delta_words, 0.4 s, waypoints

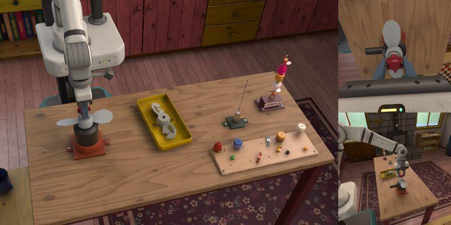R -204 983 908, 0 100 -1, 29 -1 -96, 38. Camera 1176, 5 73 68, 100 -7 0

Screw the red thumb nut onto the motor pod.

R down 7 near 1 cw 6 close 10
